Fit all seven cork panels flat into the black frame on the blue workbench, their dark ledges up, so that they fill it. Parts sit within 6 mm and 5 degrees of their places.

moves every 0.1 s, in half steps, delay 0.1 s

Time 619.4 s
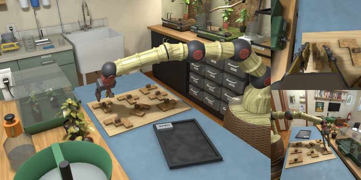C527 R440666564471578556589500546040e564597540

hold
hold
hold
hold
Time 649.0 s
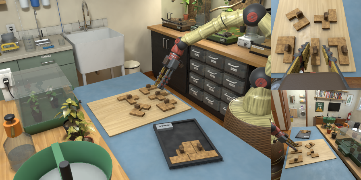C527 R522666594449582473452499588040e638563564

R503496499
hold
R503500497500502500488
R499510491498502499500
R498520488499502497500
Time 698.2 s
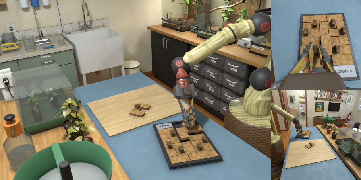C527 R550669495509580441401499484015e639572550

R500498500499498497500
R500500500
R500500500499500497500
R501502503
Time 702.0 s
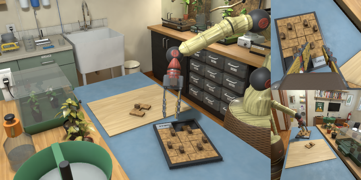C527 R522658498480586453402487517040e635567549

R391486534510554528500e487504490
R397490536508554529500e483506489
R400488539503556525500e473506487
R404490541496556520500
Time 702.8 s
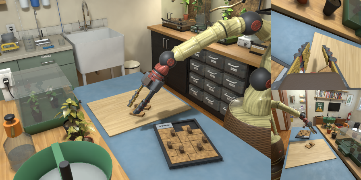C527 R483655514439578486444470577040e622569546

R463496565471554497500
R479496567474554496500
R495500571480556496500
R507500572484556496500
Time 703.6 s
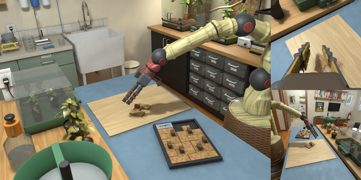C527 R481657543441580514520497598040e622570548

R551526560496540500500
R546530547496532500500
R535532531497522501500
R521528517500512500500
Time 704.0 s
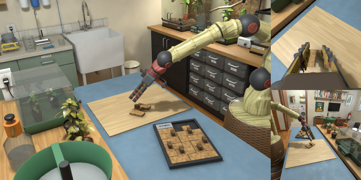C527 R490663553445580525542500591040e626572549

R508516507
R503504503
hold
hold
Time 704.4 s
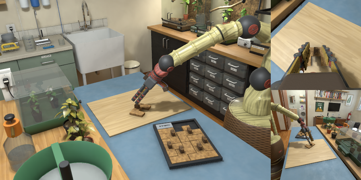C527 R491666554446580526543500590040e626573549

R500508500498502499488
R498522499
R498534499498502499500
R500534500
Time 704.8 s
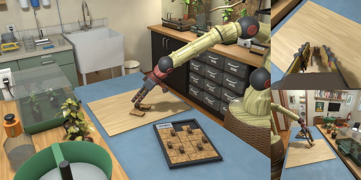C527 R490671554447581526545500589032e624575549

R502528501
R502520501
R502510501
hold
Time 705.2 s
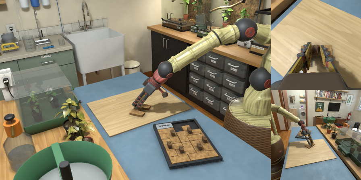C527 R490675553447581526545500589028e623577549

hold
R504496502500500500480
hold
hold
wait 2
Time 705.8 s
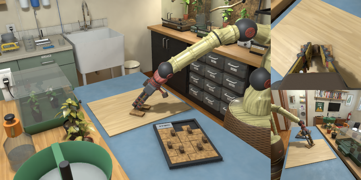C527 R490675553447581526545500589027e623577549

hold
hold
hold
hold
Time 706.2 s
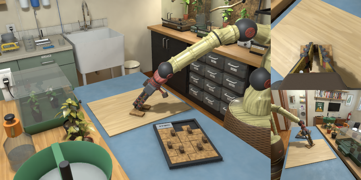C527 R490675553447581526545500589015e623577549

hold
R502494501
R502484501
R502472501
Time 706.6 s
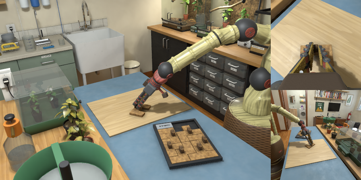C527 R490674553447581526545500590015e623576549

R503458503
R503450503
R503450503
R502460501
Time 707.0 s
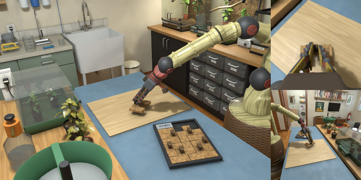C527 R490666554447581526545500590015e625573549

R502478501
hold
hold
hold
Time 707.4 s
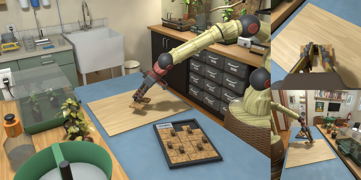C527 R490664553447581526545500589015e625572549

hold
R508486497500504500500
R519476490500508500500
R537470474500516500500
R556474462500524500500
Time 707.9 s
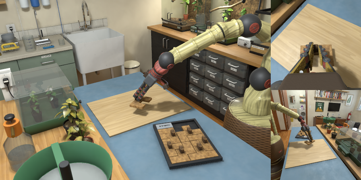C527 R494660551448581529549500587015e628571548

R574480446500534500500
R587486434500542500500
R597492427498546499500
R602496425498548499500
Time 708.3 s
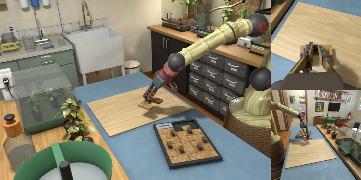C527 R510657538457580542570501571015e634571545

R604500424498550499500
R604500424498550499500
R603504423499550497500
R601508427499548497500
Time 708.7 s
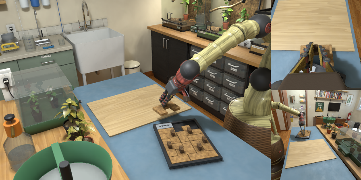C527 R530658523472580554590501544015e635571539

R592518434499542497500
R576522445499536497500
R554532462499526497500
R533540477498516499500
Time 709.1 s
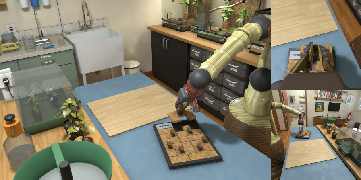C527 R545662512487580559598501521015e632573533

R516540492498508499500
R507528499
R501514503
hold
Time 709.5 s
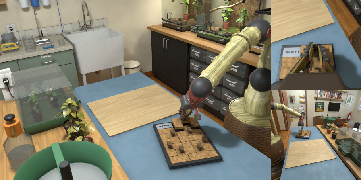C527 R547669510489580559598500517015e631575532

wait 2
R504498500
R505500498
R505504498503500499500
R502504501
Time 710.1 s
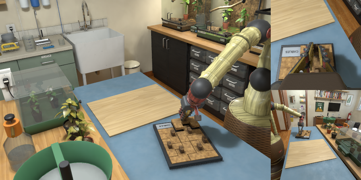C527 R548670510489580559598500517015e630575531

R502504501
R502502501
R504504502
R501504503
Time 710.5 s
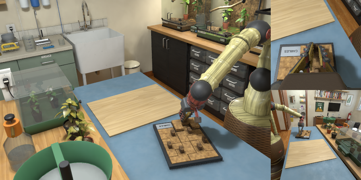C527 R547671510490580560598500517015e630575531

R501506503
R502506501
R502506501
R502504501
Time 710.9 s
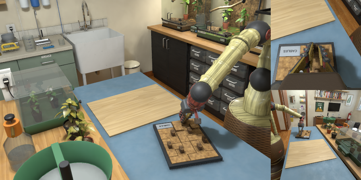C527 R547673510490580560598500517015e629576530

R501504503
R501504503
R502504501
R502504501
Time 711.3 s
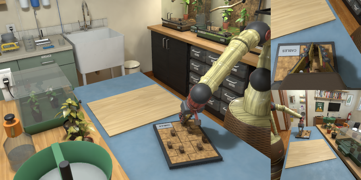C527 R547674510490580560598500517015e629577530

R501496503
R503496503
hold
hold
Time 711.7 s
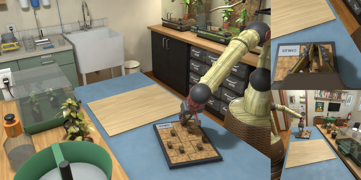C527 R547675510490580560598500517015e629576530

hold
hold
R502496501500500500512
hold
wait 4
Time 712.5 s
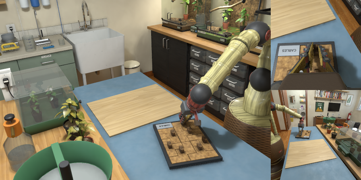C527 R547674510490580560598500517020e629576530

hold
hold
hold
R504484502
R504468502
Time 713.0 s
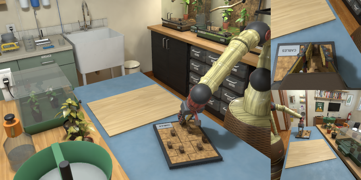C527 R548674510490579560598499517027e629576530

R501442503497500501500
R500424504497500501540
R497402507493502506540
R491390511490500509540
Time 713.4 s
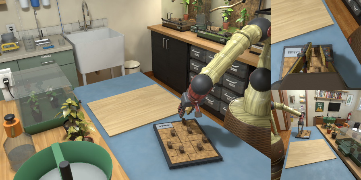C527 R547660510489581558598501517027e633571534

R478390521477500519540
R468404530466498525540
R462430536457498530500
R459458537455498531500
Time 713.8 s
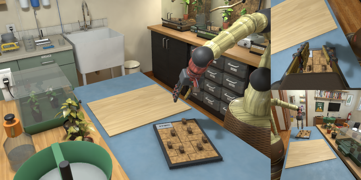C527 R541641515475588539597520516053e645565545

R457484537455498531500
R456494534455498531500
R461496532456498528500
R464496531459498527500
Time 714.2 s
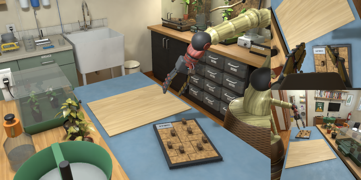C527 R531639522455589507589545505069e659566554

R470496527467498523500
R476498523473500519500
R483498515480500513500
R488498513485500509500
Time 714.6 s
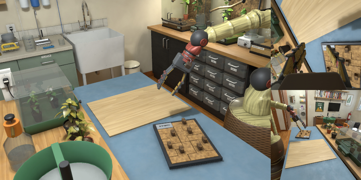C527 R526639526445583492583555496069e666568555

R494498509491500505500
hold
hold
R502498501
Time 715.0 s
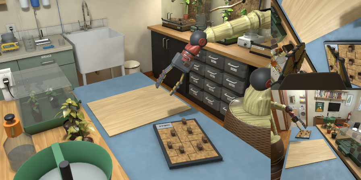C527 R525639527444582489583556495069e666569555

hold
hold
hold
hold
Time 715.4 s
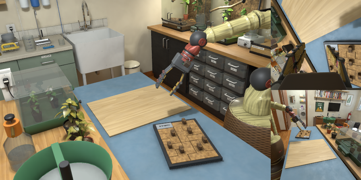C527 R525639527444582490583556495069e666569555

hold
hold
hold
hold
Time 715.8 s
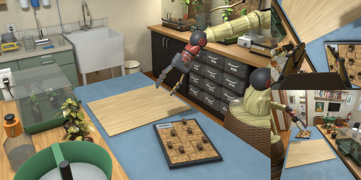C527 R525639527444582490583556495069e666569555

done
